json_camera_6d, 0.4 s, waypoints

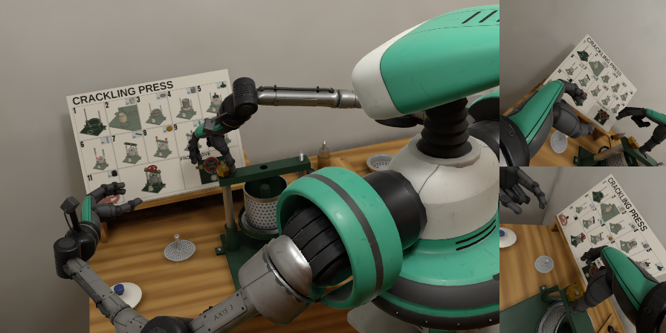R -89 -8 1313, 7 83 56, -80 -29 52, 92, tips 9 -10 123, 24 96 125, 6 96 126, -10 40 66, -21 39 60. L -274 65 1244, 74 -30 60, 67 37 -64, 53, tips 14 -13 125, 23 -80 126, 6 -81 126, -10 -40 66, -21 -39 60. Base. Camera 977, -7 -83 -56
{"right": {"position": [-0.089, -0.008, 1.313], "rotation": [-0.591, 0.486, -0.644, -0.803, -0.285, 0.523], "gripper": 0.092, "thumb": [0.009, -0.010, 0.123], "index": [0.024, 0.096, 0.125], "middle": [0.006, 0.096, 0.126], "ring": [-0.010, 0.040, 0.066], "little": [-0.021, 0.039, 0.060]}, "left": {"position": [-0.274, 0.065, 1.244], "rotation": [0.032, -0.878, -0.478, 0.670, 0.374, -0.642], "gripper": 0.053, "thumb": [0.014, -0.013, 0.125], "index": [0.023, -0.080, 0.126], "middle": [0.006, -0.081, 0.126], "ring": [-0.010, -0.040, 0.066], "little": [-0.021, -0.039, 0.060]}, "base": [0.000, 0.000, 0.000]}

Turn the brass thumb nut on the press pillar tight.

{"right": {"position": [-0.110, -0.006, 1.315], "rotation": [-0.591, 0.487, -0.644, -0.804, -0.281, 0.525], "gripper": 0.076, "thumb": [0.016, 0.000, 0.125], "index": [0.024, 0.097, 0.125], "middle": [0.006, 0.096, 0.126], "ring": [-0.010, 0.040, 0.065], "little": [-0.021, 0.039, 0.060]}, "left": {"position": [-0.274, 0.065, 1.245], "rotation": [0.032, -0.878, -0.477, 0.670, 0.373, -0.642], "gripper": 0.053, "thumb": [0.014, -0.013, 0.125], "index": [0.023, -0.080, 0.126], "middle": [0.006, -0.081, 0.126], "ring": [-0.010, -0.041, 0.066], "little": [-0.021, -0.039, 0.060]}, "base": [0.000, 0.000, 0.000]}
